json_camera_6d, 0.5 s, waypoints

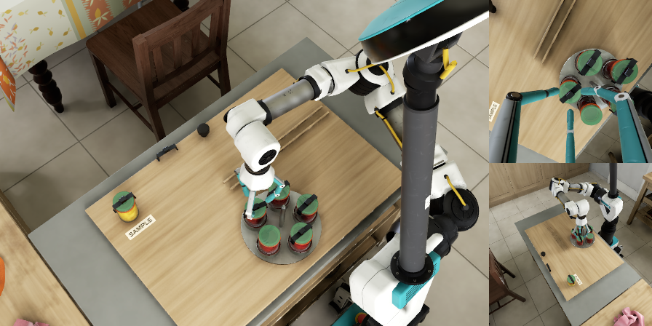R 31 103 1449, 0 48 88, 68 64 -35, 51, tips 0 -33 199, 27 15 199, -27 16 199. Base. Camera 1461, 0 -48 -88
{"arm": {"position": [0.031, 0.103, 1.449], "rotation": [0.729, -0.601, 0.328, 0.684, 0.638, -0.354], "gripper": 0.051, "thumb": [0.000, -0.033, 0.199], "index": [0.027, 0.015, 0.199], "middle": [-0.027, 0.016, 0.199]}, "base": [0.000, 0.000, 0.000]}

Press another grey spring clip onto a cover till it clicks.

{"arm": {"position": [0.032, 0.098, 1.438], "rotation": [0.750, -0.581, 0.318, 0.662, 0.655, -0.365], "gripper": 0.055, "thumb": [0.000, -0.034, 0.199], "index": [0.029, 0.017, 0.199], "middle": [-0.030, 0.017, 0.199]}, "base": [0.000, 0.000, 0.000]}
